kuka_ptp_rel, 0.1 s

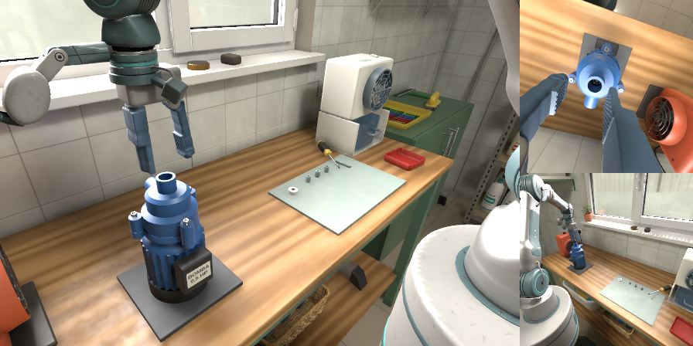R joints -57 29 89 0 62 34, 347 492 295, 0 0 -100, -39 92 0, 54. Torso joints 271. Base. Camera -127 487 539, 81 -31 -50, -35 -94 3

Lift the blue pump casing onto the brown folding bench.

PTP_REL {A1 -0.06, A2 0.29, A3 0.42, A4 0.03, A5 -0.64, A6 0.06}
GRIP(47.8)
